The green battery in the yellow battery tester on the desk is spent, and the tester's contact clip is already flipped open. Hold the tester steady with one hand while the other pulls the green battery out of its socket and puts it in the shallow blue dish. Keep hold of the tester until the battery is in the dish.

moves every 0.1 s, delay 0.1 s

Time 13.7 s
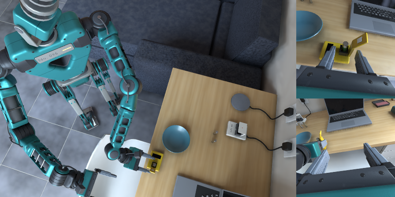C569 R458730235585545475472500404094e354723293 L499752260578557475470500405054e478693338

L487481505501514501500
L499481501502521501496
L506483499503524502500
R501500501 L507484499503525502500
R506503506 L507487500503525501500
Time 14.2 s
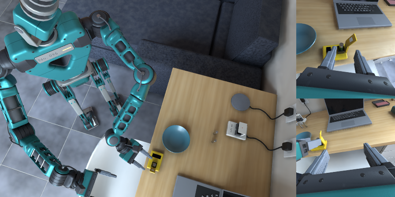C569 R458730235585545475472500404094e354723293 L496742262564560452439502421048e493683346

R513508512 L507491501503525501495
R520512519 L507495501503525502500e524486528
R524515523 L507498501503525502497e521488528
R527516526 L507500502502525502500e517490524
R527517526 L507503503503525502497
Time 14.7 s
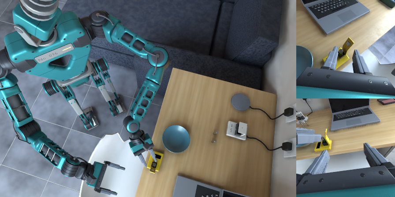C569 R469737246585546475472500404094e361726298 L500738262530565430407503463040e509675364

R527516526 L507503503503526502500
R526517526 L506502503502525502497
R521514521 L505501503502520501500
R515509514 L504500502501514500500
R511507511501501500500 L502500501501511500500e499494499
